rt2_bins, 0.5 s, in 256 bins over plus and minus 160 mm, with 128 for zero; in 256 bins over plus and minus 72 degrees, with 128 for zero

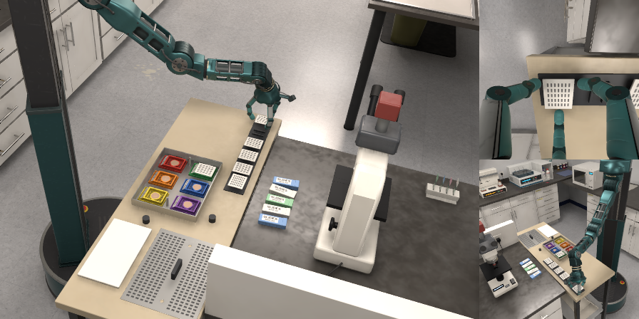R 646 -75 913, 0 0 -100, -86 -51 0, 68, tips 0 -42 152, 37 21 152, -37 21 152. Base. Camera 94 -1601 2136, 22 71 -66, 97 -23 8

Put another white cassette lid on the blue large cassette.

0 128 128 128 128 128 128 161 128 134 128 125 126 129 134 125 128 128 128 128
